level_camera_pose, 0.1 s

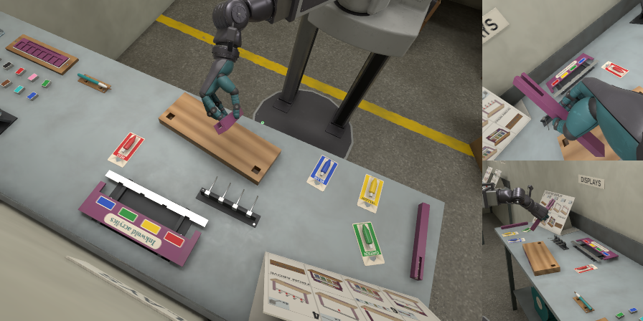R -1 569 413, 49 53 -69, -86 40 -31, 17, tips 15 31 122, 21 63 123, 4 62 123, -13 60 119, -28 59 108. Base. Camera 820, 4 89 46, 100 -5 0
R500642353549553431414540469017t500500500i500500500m500500500r500500500l500500500 B500500500

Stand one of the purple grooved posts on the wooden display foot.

R504646352558543430418536455002t500519493i499489497m500493497r500497499
